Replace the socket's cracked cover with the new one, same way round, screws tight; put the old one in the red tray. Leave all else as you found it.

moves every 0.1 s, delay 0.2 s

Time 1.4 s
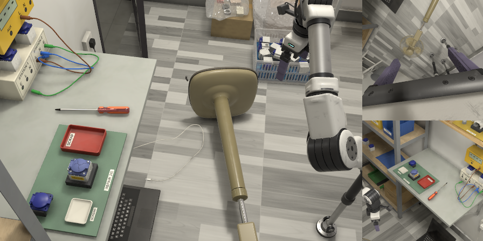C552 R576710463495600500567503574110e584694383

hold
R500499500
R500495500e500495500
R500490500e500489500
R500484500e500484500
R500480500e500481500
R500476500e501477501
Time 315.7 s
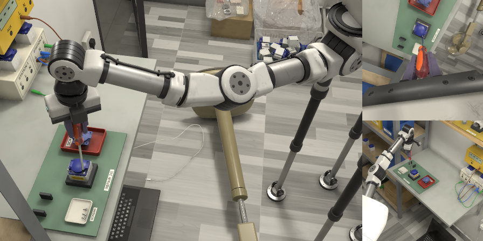C552 R439706403491600497589509545022e529678414

R500506500
R499508500
R498510499500504500500
R498509499498522499500
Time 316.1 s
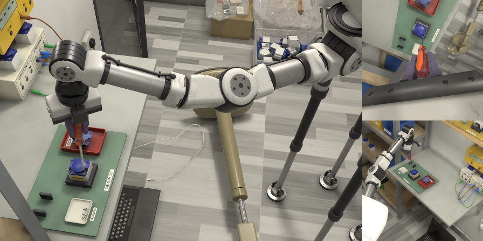C552 R439706403491600497589509545022e529679413

R498508499496543498500
R498508500494555498500
R498508500494558498500e502499499
R499508500494558498500e501499498
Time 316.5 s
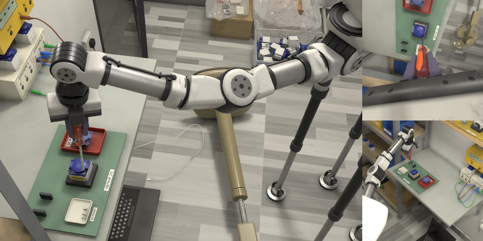C552 R439707403491600497598510517022e529679413

R499508500495558498500e501499499
R499509501494558498500e499501499
R499509501494558498500e500502499
R499509501494559498500e498501500
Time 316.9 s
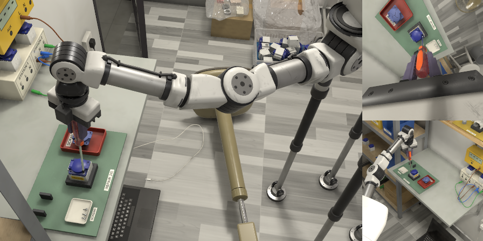C552 R438707403490599497574505433022e529678412

R499509500495559497500e500500502
R499509500495558497500e500500502
R500509500495558497500e500500501
R500509500494558498500
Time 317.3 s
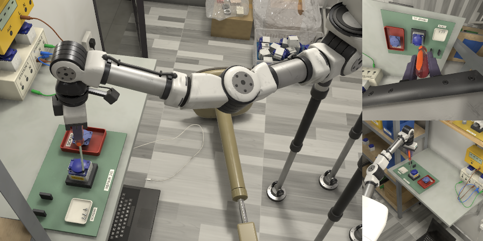C552 R438707403490599497502497400022e530677412

R500509500494559498500
R500509500494559497500
R500509500494558497500
R500509500494558497500
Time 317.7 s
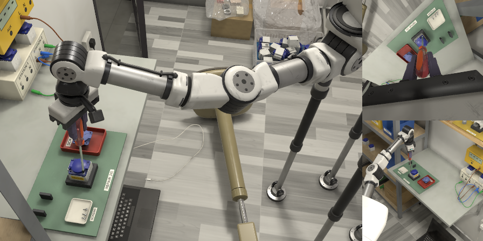C552 R438707403490599497429491431022e530677412

R500509499494558497500e501500500
R500509499495558498500e501499498
R500509498495558498500e501500498
R499508499494558498500e499500500
